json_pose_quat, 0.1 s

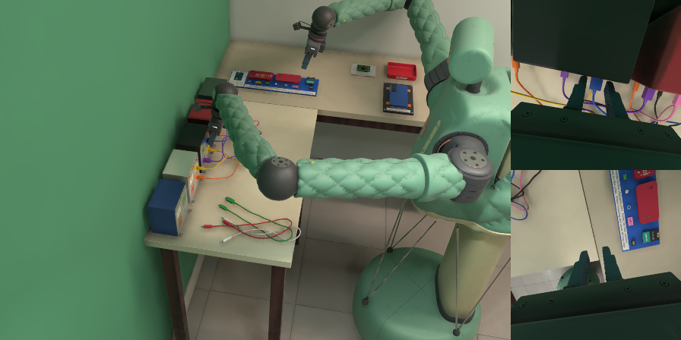R 590 -423 201, 26 0 -97, -2 -100 0, 23. L 882 -35 92, 26 -1 -97, -3 -100 1, 30. Base. Camera 492 1458 1366, 11 -72 -68, -99 -16 1
{"right": {"position": [0.590, -0.423, 0.201], "rotation": [0.000, -0.991, 0.012, -0.132], "gripper": 0.023}, "left": {"position": [0.882, -0.035, 0.092], "rotation": [0.004, 0.991, -0.014, 0.132], "gripper": 0.030}, "base": [0.000, 0.000, 0.000]}

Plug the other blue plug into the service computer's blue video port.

{"right": {"position": [0.590, -0.422, 0.201]}, "left": {"position": [0.882, -0.036, 0.092], "rotation": [0.005, 0.991, -0.015, 0.130], "gripper": 0.032}}
